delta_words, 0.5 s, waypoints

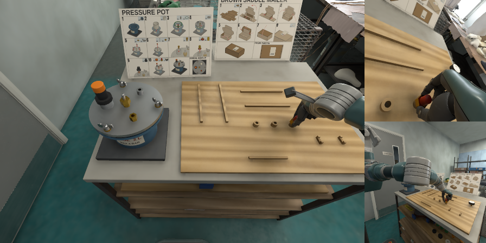R 424 497 395, 0 100 0, 51 0 86, 9, tips 15 30 124, 18 63 125, 7 44 69, -10 40 61, -21 39 56. Base. Head 0 52. Camera 540, 0 79 62, 100 0 0

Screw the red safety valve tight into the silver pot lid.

R left 8 up 21 near 1 ccw 2 close 9t504522493i501479492m500500495r500500497l500500497 B500500500
